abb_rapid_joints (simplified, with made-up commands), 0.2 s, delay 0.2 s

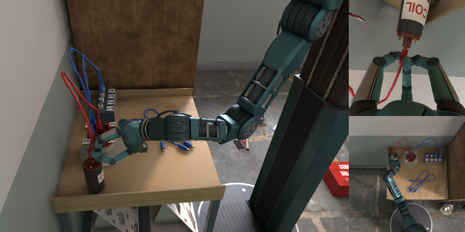R joints -18 24 92 -53 -78 -37, 690 68 153, 94 1 -33, 9 96 28, 10, tips 0 -22 157, 3 2 143, 12 -7 129. Torso joints 675. Base. Camera 659 632 705, -26 -74 -62, -96 29 5
MoveAbsJ [-18.3,24.5,91.9,-53.0,-78.3,-37.3], v10, fine, tool0;
g_MoveTo 9.9;
Set_thumb [0.0,-21.8,156.8];
Set_index [3.5,2.0,142.5];
Set_middle [12.1,-7.0,129.3];
Set_torso [675.1];
Set_base [0.0,0.0,0.0];

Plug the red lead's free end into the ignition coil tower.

MoveAbsJ [-18.2,24.2,90.5,-52.5,-78.5,-37.1], v40, fine, tool0;
g_MoveTo 6.9;
Set_thumb [0.0,-7.1,149.7];
Set_index [-12.7,-7.2,129.2];
Set_middle [11.4,-6.7,130.2];
